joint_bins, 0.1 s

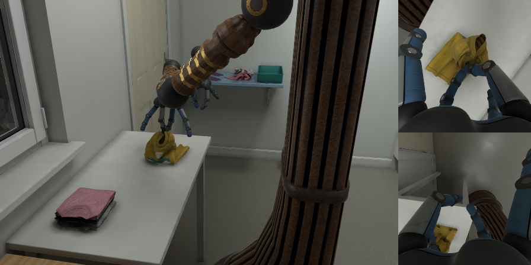R joints 98 83 -121 110 71 -64 -126, 412 -611 929, -1 0 -100, -81 58 1, 20, tips 0 -20 179, 146 0 158, 0 20 179, -146 0 158. L joints -24 47 -61 68 32 -113 -23, 502 -240 925, 5 34 -94, 16 93 35, 0, tips 0 11 175, 116 0 177, 0 -8 173, -116 0 177. Torso joints 510. Base. Camera 85 1178 1521, 17 -91 -38, -98 -18 -1

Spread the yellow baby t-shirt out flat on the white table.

128 128 128 128 128 128 128 26 128 128 128 128 128 128 128 128 128 128 128 128 122 130 129 118 129 131 128 0 128 128 128 128 128 128 128 128 128 128 128 128 128 128 128 128
